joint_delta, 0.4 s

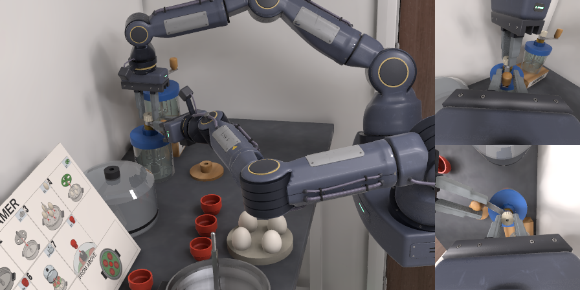R joints 7 56 10 43 -29 82 -67, 653 -282 177, 1 0 -100, 94 -35 1, 26. L joints 8 92 67 81 -158 24 -113, 614 -230 173, 59 -77 -25, -79 -61 0, 24. Torso joints 578. Base. Camera 479 1388 951, 0 -89 -47, -100 3 -7

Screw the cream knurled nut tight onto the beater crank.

R472501417493575495998474 L500500500500500500500499 B500500500
